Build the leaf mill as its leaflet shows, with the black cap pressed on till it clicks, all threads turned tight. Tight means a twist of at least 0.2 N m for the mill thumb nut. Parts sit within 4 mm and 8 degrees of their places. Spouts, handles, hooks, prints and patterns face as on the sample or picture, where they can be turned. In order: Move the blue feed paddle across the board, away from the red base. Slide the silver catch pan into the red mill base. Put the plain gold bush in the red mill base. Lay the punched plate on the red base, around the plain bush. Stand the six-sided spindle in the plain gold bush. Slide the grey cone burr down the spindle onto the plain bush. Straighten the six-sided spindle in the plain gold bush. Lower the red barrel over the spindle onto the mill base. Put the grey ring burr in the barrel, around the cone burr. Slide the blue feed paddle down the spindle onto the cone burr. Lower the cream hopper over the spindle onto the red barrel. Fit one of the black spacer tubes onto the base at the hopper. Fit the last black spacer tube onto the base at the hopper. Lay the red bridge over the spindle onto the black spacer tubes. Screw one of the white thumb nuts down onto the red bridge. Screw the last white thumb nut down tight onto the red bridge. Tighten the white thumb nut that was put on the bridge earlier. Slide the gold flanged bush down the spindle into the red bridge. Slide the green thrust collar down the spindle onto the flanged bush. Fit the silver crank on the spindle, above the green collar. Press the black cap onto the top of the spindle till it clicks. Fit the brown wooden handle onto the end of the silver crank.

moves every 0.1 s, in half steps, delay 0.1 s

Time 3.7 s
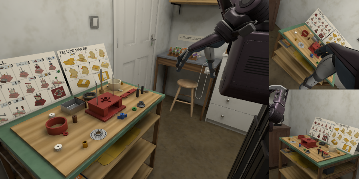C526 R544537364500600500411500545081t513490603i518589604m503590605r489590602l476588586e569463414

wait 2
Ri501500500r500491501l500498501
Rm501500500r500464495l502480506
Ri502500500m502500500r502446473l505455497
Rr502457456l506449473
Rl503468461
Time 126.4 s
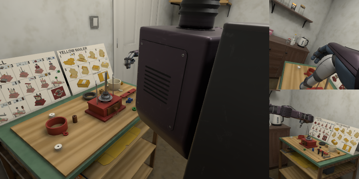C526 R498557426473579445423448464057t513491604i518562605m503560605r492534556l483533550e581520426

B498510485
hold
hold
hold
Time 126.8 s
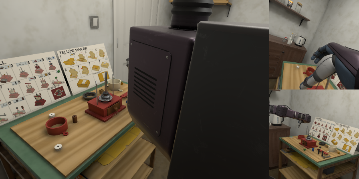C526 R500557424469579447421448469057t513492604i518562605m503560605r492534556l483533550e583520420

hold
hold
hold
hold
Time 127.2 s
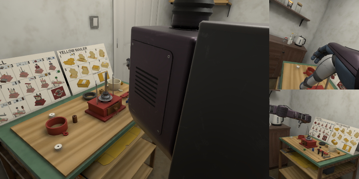C526 R500557424469579447421448469057t513492604i518562605m503560605r492534556l483533550e582520420

hold
R497498497
R489492498502502504500
R472480502502508513500
R451464508503516521500e493492502
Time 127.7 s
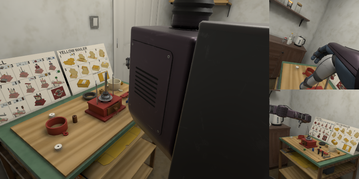C526 R498556424467578447421446469057t513491604i518562605m503560605r492534556l483533550e582520420

R430450514504524530500e486480504
R415436522505534534500e482476506
R407428531505542534500e483478504
R408426539506550529500e480472504
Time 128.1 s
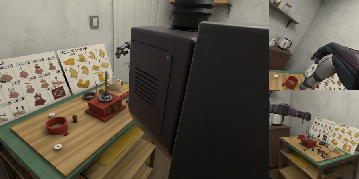C526 R483545428443571458429432482057t513491604i518562605m503560605r492534556l483533550e579517421

R411432548506558521500e479466503
R422450551503562508500e477462502
R436474550502562491500e475466502
R453500542501558474500e474460499
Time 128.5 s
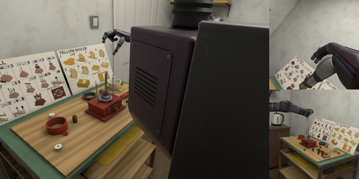C526 R466533439425564486434425506057t513492604i518562605m503560605r492534556l483533550e574510422

R474524527501550459500
R495544509499540446500e477462496
R515556489495530438500e478462495
R530560471492518435500e480462493
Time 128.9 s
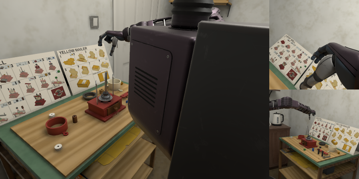C526 R463540445446584507421446529057t513492604i518562605m503560605r492534556l483533550e569503421

R541556459492508435500e481464491
R545548454491502440500e484468491
R543536453491496450500
R535524462493496462500
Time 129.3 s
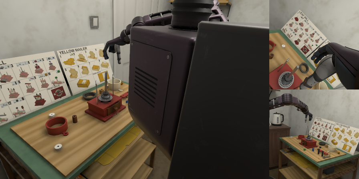C526 R472551437485599504408485536057t513491604i518562605m503560605r492534556l483533550e565496420

R525512474494496476500
R512504486498498487500
hold
hold
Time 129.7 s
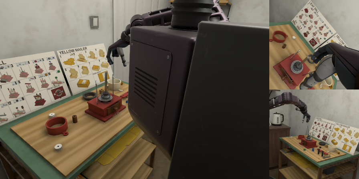C526 R477554433500600500406500534057t513491604i518562605m503560605r492534556l483533550e564493419

R485498503500496500500t500503500i501502500m502503500
R471498509500492500500t500514500i502502500m502504500
R459506514500488500500t500514500
R454516516500486500500t500513500
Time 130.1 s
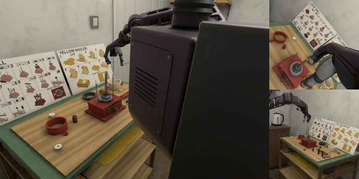C526 R474553434500600500405500530051t513500604i520563605m505563605r492534556l483533550e561494420

R463522513499488502500t500512500
R478520507500492500500t500510500i499495500m500495499r500500499
R490512502502496501500t500504500i500500501m500500501
Rt500510499i500496500m500496500
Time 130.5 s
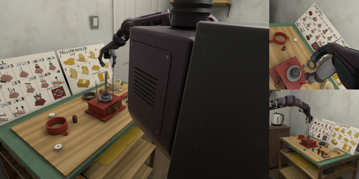C526 R467558437500600499403500523035t513514604i520561605m505562604r492534555l483533550e555498422

R500500497t500501500i500502500m500502501
Ri500502500m500502500
hold
R500508497
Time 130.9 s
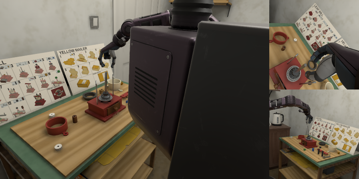C526 R467558437500600500403500523034t513516604i520563605m505563605r492534555l483533550e554499422

R500524497
R500534497e495510503
R498534499e492510503
R497530497e492510503
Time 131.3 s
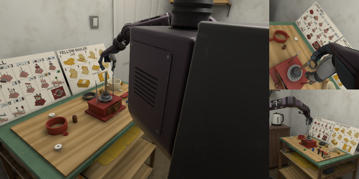C526 R467563437500600500403500523036t513515604i520563606m505564605r492534555l483533550e554500423

R498528496e495512503
R500520497
hold
hold
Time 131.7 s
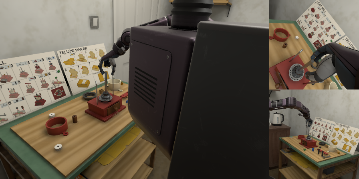C526 R467568437500600500403500523036t513515604i520563606m505564605r492534555l483533550e553502423

hold
Rt500505500i500494500m500495500
hold
Ri500494500m500495500
Rt500504500i500494500m500495500
